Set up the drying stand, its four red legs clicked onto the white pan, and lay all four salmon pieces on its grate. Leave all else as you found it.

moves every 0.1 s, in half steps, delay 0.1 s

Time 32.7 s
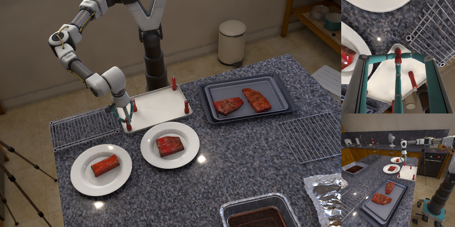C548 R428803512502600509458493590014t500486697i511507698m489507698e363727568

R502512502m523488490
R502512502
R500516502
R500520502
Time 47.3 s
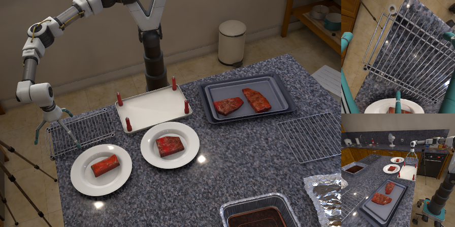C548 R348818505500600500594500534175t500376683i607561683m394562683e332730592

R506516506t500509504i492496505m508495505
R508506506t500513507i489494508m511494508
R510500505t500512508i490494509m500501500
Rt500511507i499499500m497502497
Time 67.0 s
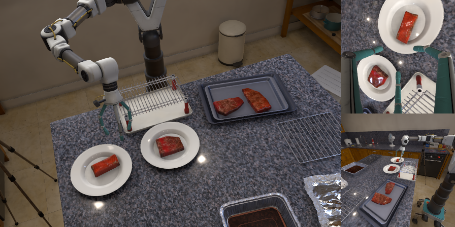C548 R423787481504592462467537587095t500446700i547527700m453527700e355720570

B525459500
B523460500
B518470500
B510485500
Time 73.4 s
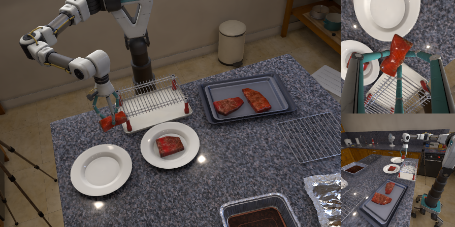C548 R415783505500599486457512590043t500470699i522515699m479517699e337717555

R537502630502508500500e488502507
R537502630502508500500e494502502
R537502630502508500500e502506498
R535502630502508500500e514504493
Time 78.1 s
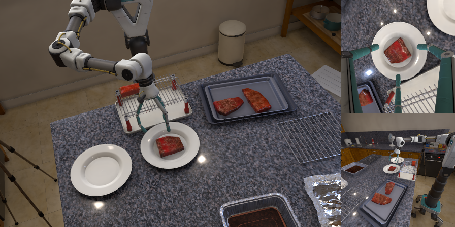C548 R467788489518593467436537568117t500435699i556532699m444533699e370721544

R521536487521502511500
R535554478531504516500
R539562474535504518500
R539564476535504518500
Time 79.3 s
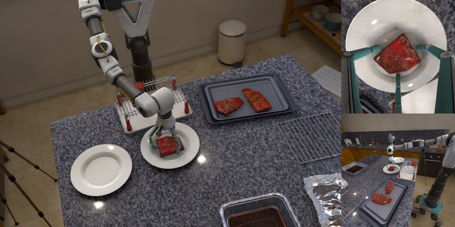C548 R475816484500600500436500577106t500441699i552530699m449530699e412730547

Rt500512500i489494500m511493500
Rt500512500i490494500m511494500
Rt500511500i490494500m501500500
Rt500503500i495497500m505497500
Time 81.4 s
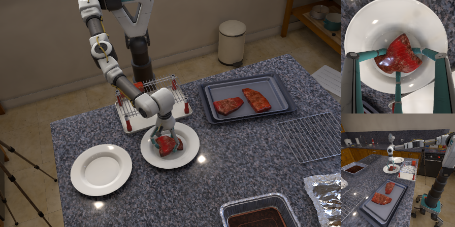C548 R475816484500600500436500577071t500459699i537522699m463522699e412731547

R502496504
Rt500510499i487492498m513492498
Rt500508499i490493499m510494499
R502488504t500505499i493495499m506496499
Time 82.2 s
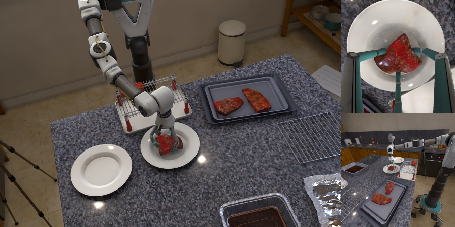C548 R475813484500600500436500577076t500457700i539524700m461523700e411729547

R466398538i482488497m519489497
R447406559
R432416574t500509499i487492498m512493498
R429426582502498500500t500507499i490494498m509495498
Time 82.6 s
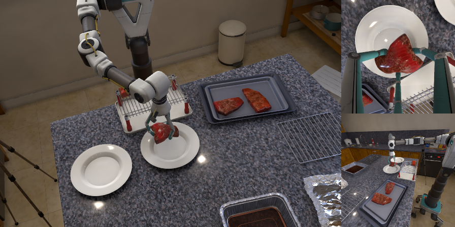C548 R469794491501600499436501577067t500461699i536522700m465520700e392721543

R425440586t500506499i492495499m507496499
R421458591t500505499i494495499m505497499
R417476595t500504499i494495499m505497499
R417492595t500505500i494495499
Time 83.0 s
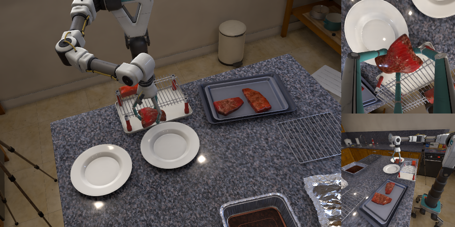C548 R455785505501600499435502576073t500459699i538523700m462522700e371719543

R417500595502498502500t500509499i489493498m511493498
R425506586t500514498i483489497m517490497
R438510574t500516498i481488497m519489497
R455516555t500514498
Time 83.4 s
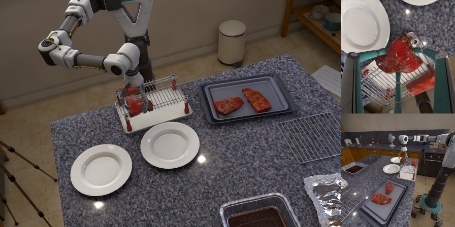C548 R440785521501600499435502576070t500461699i537522699m464521699e354721548

R476524533t500509499i488492498m512493498
R491526517t500506499i491494499m508495499
Rt500505499i493495499m506496499
Rt500505499i493495499m505497499
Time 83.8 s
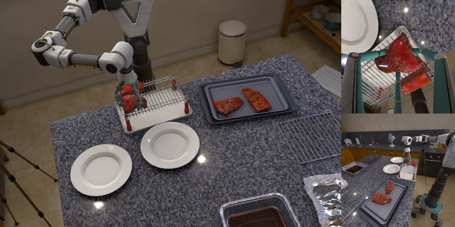C548 R436789527501600499435501576067t500462699i536522700m466520700e350723549

R502498502t500505500i493495499m506497499
Rt500505500i494495499m506497499
Ri493495499m507496499
Rt500510498i488492498m512493498
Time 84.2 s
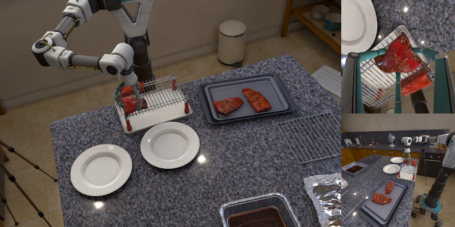C548 R436790527500600500435500576075t500458700i539523700m462523700e350723549

Rt500515497i482489497m518489497
R504496502t500516497i480488496m519489496
Rt500513498i484490497m516491497
Rt500508499i489493498m510494498
Rt500505500i492494499m507496499
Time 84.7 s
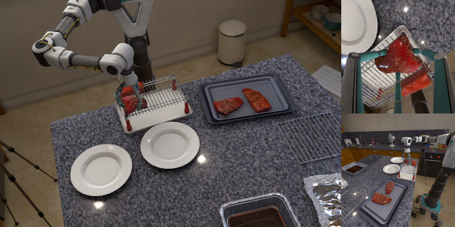C548 R436790526500600500435500576065t500463699i536522699m466520699e350723549

Rt500504500i493495500m505497500
Rt500504499i494495499m505497499
Rt500505499i494495499m505497499
Rt500505499i494495499
Rt500508499i490493498m510494498
R500498502t500511499i486491498m513492498
Rt500504500i492495499m508495499
R502498502t500491500i504502500m495503500
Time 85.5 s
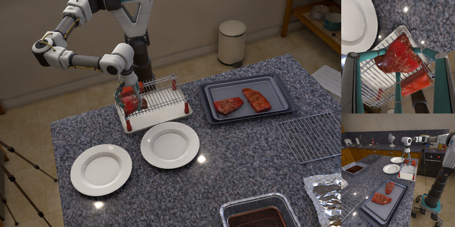C548 R436790526500600500435500576073t500460699i538523700m462522700e350723549

Rt500481500i513507500m486508500
Rt500483499i513507499m486508499
Rt500487499i511505499m490506499
Rt500496500i504502500m496502500
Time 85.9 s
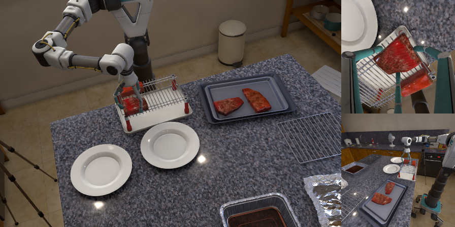C548 R436790526500600500435500576106t500440699i551530700m448530699e350723549

hold
R502496502t500502500m501499500
R502470504t500501500
R502442504t500502500i499499500m502499500
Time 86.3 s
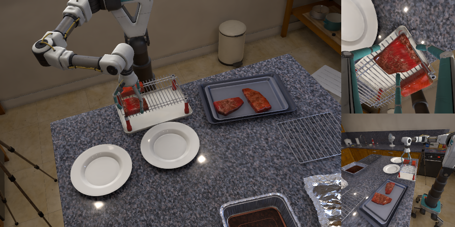C548 R436790526500600500435500576110t500439699i554531700m447531699e350723549

R516430503498510494500t500503500i497498500m504498500
R532440504493520490500t500508500i491495500m510495500
R548460503491530486500t500501500i500500499m501500500
R558478503489534485500i501501500
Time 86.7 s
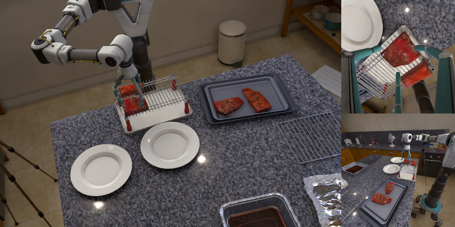C548 R439780526504600497440505580097t500444699i548528700m453527699e351719549

R560488503489538485500
R560492503489538483500
R560492503489538483500
R560494503489536483500
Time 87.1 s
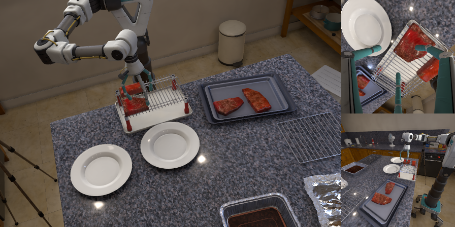C548 R450778526512599489461515591105t500441699i551530700m449529699e355719547

R560494503489538483500
R560494505489536483500
R556494505489534485500
R552494503491532486500
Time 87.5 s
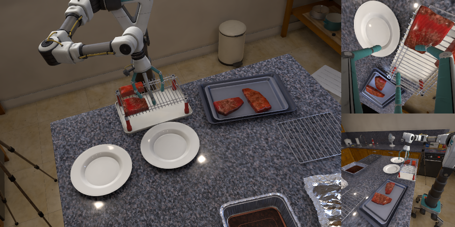C548 R461777525519596479484524596105t500441699i551530700m449530699e360720546

R542494504493526488500
R532494502494518492500
R518496503496510496500
R508498502498504498500
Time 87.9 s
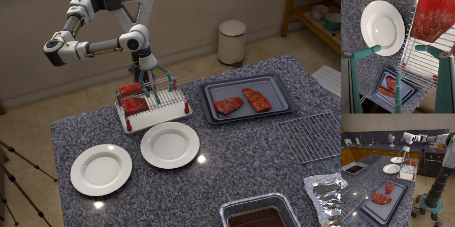C548 R468776524521594472501529596105t500441699i551530700m449530699e366721544

hold
hold
hold
hold
B499505500
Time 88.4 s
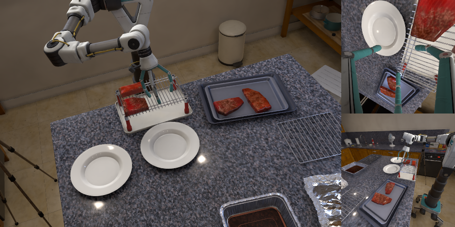C548 R468776524521593471501529596105t500441699i551530700m449530699e365721544

B497515500
B495527500
B493539500
B491549500
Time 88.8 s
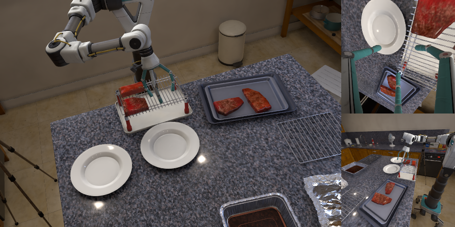C548 R472776526522593472501529596105t500441699i551530700m449530699e372721546

R514498505 B490556501
B489560501
B488563500
B488563500
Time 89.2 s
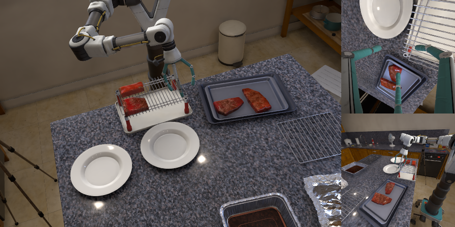C548 R501776535521593471501529596105t500441699i551530700m449530699e403720556

B489562500
B489559501
B490554501
B491547500
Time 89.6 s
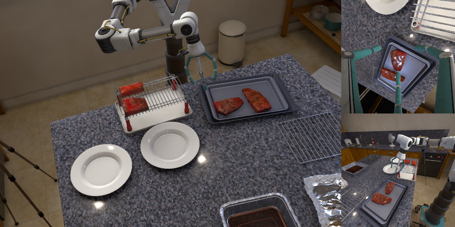C548 R523776543521593471501529596105t500441699i551530700m449530699e420721563

B493538500
B495527500
B498516500
hold
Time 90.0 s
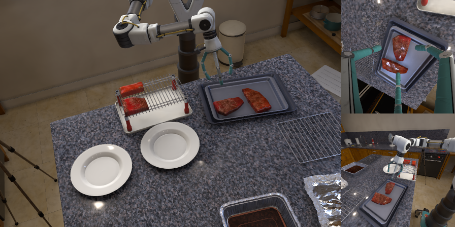C548 R540776549521594471501529596105t500441699i551530700m449530699e435721569

hold
hold
hold
hold
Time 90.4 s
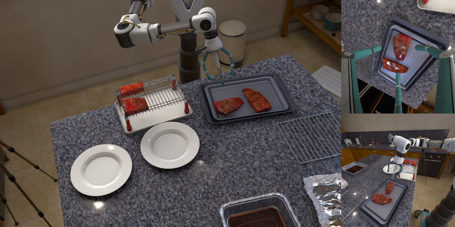C548 R539776549522593472501529596105t500441699i551530700m449530699e436721569

hold
R514516497506510504500t500495500i504502500m496502500 B500500500
R519534489512520505500t500491500i507504500m492504500
R525554481518530507500
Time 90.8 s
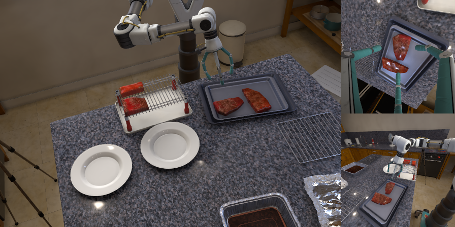C548 R541777549520594473504527596110t500438699i553531700m447531699e440722569

R527562474521536509500
R529566474523538509500
R529568474523538509500
R529566474523538509500
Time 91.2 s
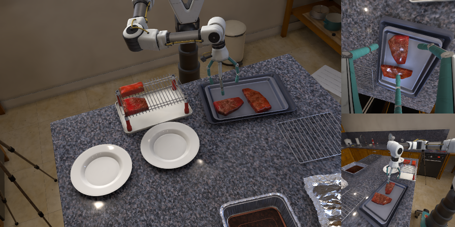C548 R544789545510598483523515596121t500433699i558533700m442533699e451727568

R529568474521538509500
R527566474521536509500
R523566479519532509500
R517566485512524505500
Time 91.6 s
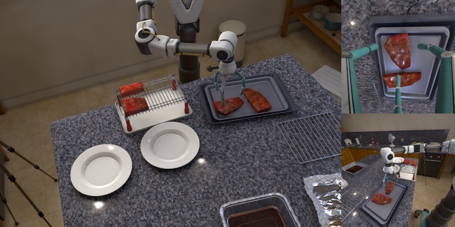C548 R548801541502600495544504590121t500433699i558534700m442533699e463733569

R512568491506514504500
R504562498502506500500
R502550500t500503500i498499500m503499500
R500530502t500509500i493496500m508496500
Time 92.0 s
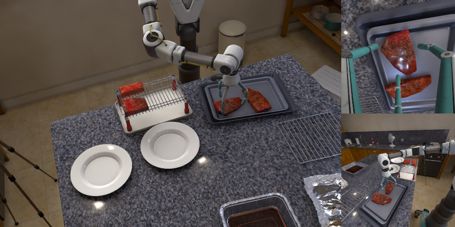C548 R550812539499600500552500586121t500433699i558533700m442533699e467737570

R500514502t500512500i490494500m511494500
Rt500512500i490494500m511494500
Rt500512500i490494500m511494500
Rt500512500i490494500m511494500
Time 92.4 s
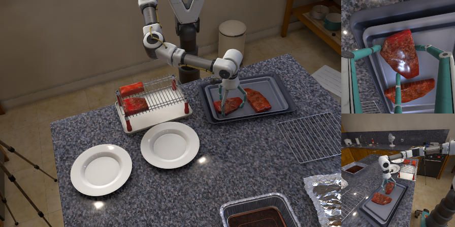C548 R550816539500600500552500586104t500442699i550529700m449530699e466739571

Rt500499500i490494500m511494500
R502500502t500503500i495497500m505497500
Rt500509499i489494499m510494499
Rt500516499i484491499m515491499
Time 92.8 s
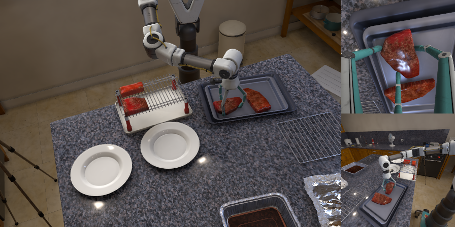C548 R550816539500600500552500586097t500445699i548528700m453527699e466739571

hold
Rt500513499i483490499m516491499
Rt500512499i482490498m515492498
Rt500512499i482490498m515492498
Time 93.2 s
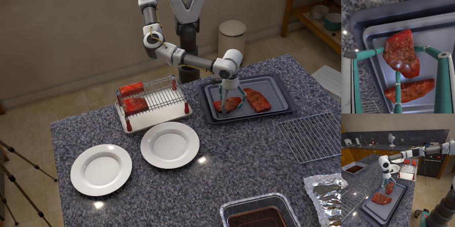C548 R550816539500600500551500586085t500453699i545526699m459524699e466739571

Rt500512499i482489498m515492498
Rt500512499
Rt500512499i482489498m514492498
Rt500512499i481489498m514493498
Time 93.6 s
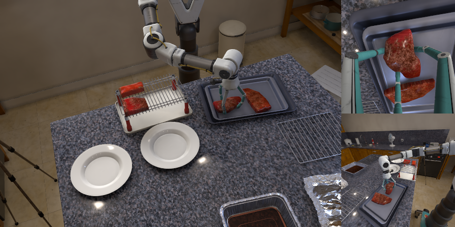C548 R550816539500600500552500586077t500457699i543526699m464520699e466739571

Ri481488498
Rt500511498i480488498m513494498
Rt500511498
hold
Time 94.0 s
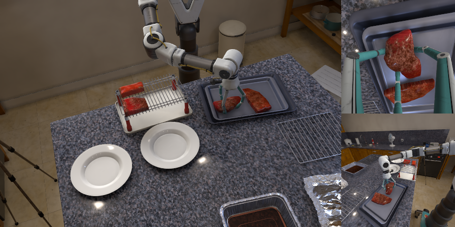C548 R550816539500600500551500586072t500460699i542525699m466518699e467739571

Rt500511499i481488498m512495498
Rt500510499m511495499
Rt500508499i483490498m509496499
Ri485490498m508497499
Rt500505500i487492499m505499500
Rt500503500i489493499m503500500
R502492504t500503500i490494500m503500500
R502476504
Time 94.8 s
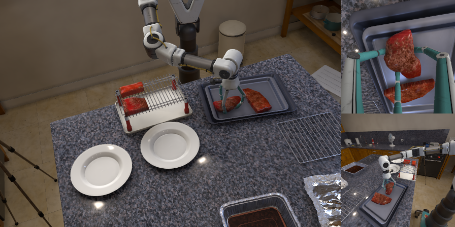C548 R550816539500600500551500586073t500459699i541525699m465519699e467739571

R498452504t500509499i486491499m509497499
R492422504t500513498i479487497m515493497
R474404509t500514498i478486496m516493497
R449400519
